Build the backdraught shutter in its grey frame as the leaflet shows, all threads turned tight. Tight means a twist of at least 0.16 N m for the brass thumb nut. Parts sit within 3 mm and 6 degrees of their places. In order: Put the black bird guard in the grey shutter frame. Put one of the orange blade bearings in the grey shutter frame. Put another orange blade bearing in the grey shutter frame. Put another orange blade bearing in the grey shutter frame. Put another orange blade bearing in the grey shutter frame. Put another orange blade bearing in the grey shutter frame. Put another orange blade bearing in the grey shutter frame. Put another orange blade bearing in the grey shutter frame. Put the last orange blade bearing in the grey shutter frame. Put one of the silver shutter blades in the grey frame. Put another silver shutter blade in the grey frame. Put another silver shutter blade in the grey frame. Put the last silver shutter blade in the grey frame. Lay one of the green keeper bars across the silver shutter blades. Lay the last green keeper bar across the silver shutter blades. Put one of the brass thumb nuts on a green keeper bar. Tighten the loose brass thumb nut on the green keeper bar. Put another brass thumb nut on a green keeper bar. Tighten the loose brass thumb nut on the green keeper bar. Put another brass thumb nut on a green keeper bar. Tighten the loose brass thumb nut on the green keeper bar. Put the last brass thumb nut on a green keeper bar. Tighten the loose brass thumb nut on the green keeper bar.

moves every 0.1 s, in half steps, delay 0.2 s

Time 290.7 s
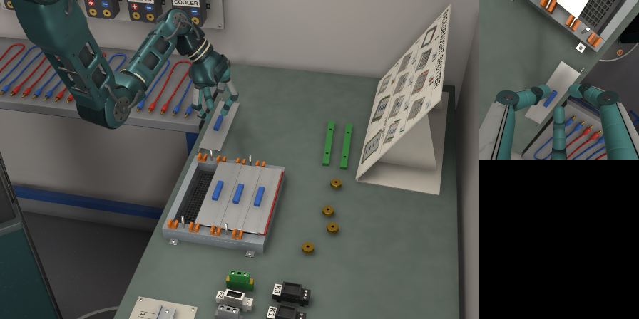C541 R474727559503600499402503519033t500475653i522513653m478512652e424681506

R500540530501504501500
R500532508
hold
hold
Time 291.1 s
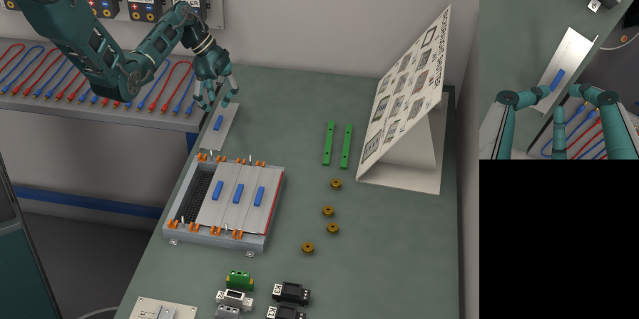C541 R474734573500600499403500524033t500475653i522513653m478512652e428676518

hold
R500502500
hold
hold
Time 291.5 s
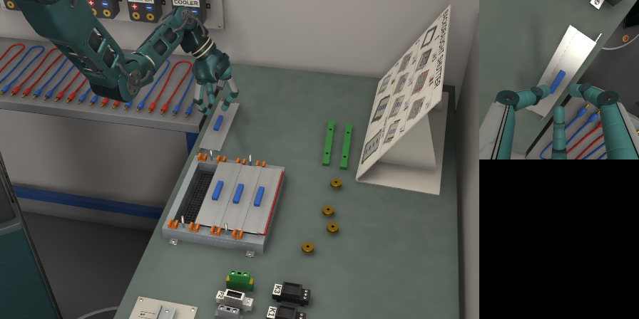C541 R474736573501600500403501524033t500475653i522513653m478512652e428676518

R501516499t500499500
R501536499501500501500
R501546499
R501546499
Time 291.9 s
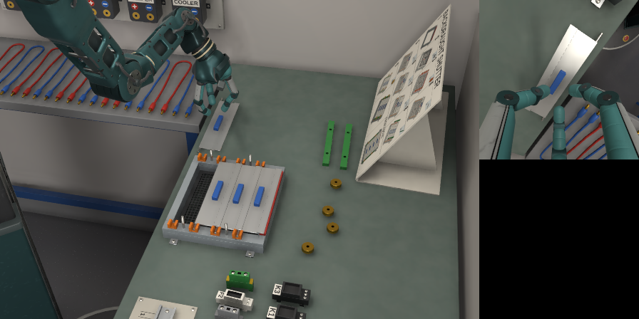C541 R474738573501600500403501524033t500475653i522513653m478512652e428676518

R500538500
R500528500
R500514500
Rm499500500
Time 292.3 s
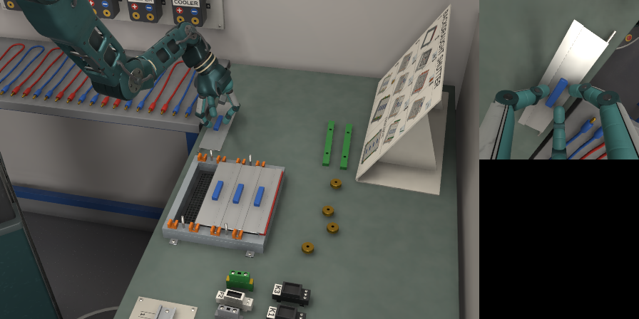C541 R474747573500600500403500524034t500474653i522513653m478512652e429676519

hold
hold
Rt500506500i496498501m504498501
Rt500511500i491495501m509495501
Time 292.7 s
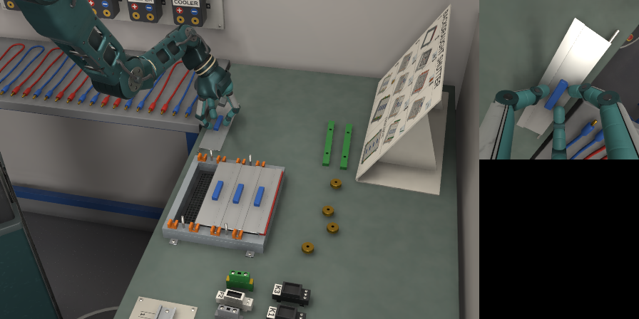C541 R474748573500600500403500524033t500474653i521512652m479512652e429675519

Rt500503499i496498499m503498499
Rt500507497i491495496m509495496
Rt500507496i492495495m508496495
Ri493496497
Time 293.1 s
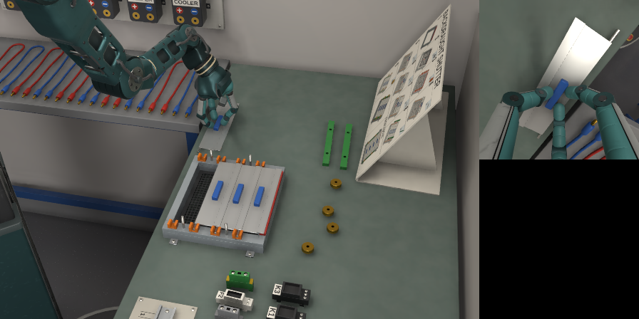C541 R474748573500600501403500524020t500481653i516509652m484509652e429675519

R499494499m505497498
R499476499m504498499
R500452500i496498498m503498499
R501428499m504498498
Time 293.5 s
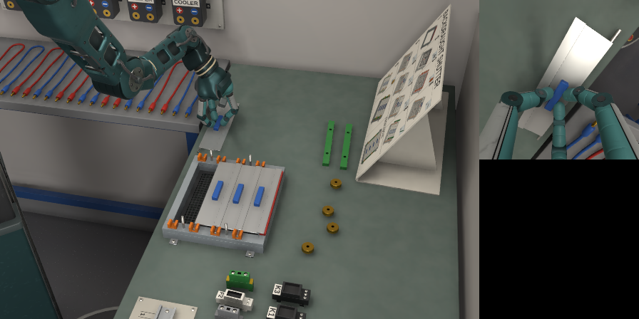C541 R474748573500600500403500524015t500481652i512507650m488507650e429676519

R501418483
R503422459500498500500
R506446432499496499500
R509476411
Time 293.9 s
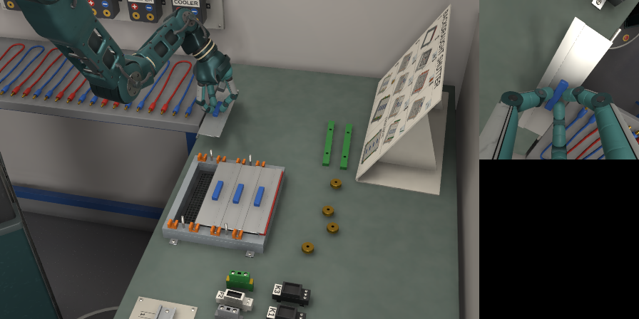C541 R474734572500600501403500524014t500481652i512507650m488507650e428677516

R509494397500498497500
R511500396499500496500
R509500397499502496500
R508500398497504497500
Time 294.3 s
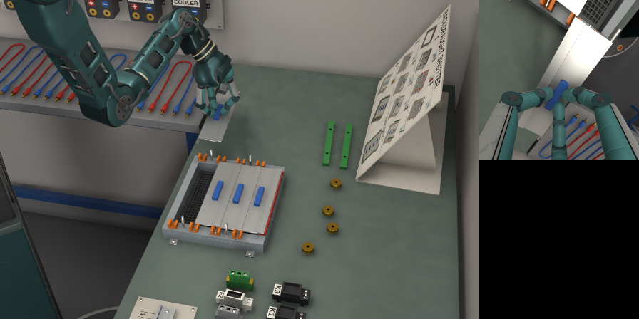C541 R476727554501600501402501522014t500481652i512507650m488507650e423683502

R508500398497506497500
R509500400497508497500
R511500399499510496500
R509500397499512496500
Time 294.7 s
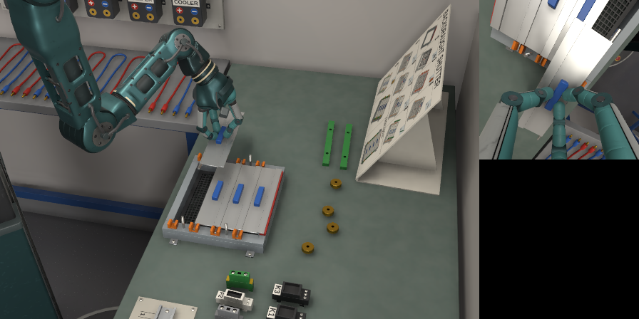C541 R478727531504600500403504524014t500481652i512507650m488507650e416685488

R508500398497514497500
R507500404497514497500
R508500420497512497500
R506500441497510497500
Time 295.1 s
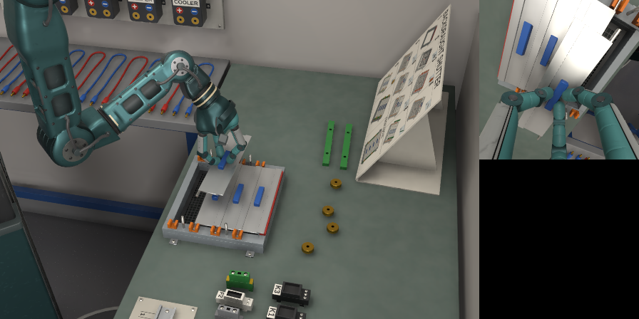C541 R480727509506600499406506533014t500481652i512507650m488507650e406685480

R503500465499506499500
R501500486
R500500497499502499500
hold
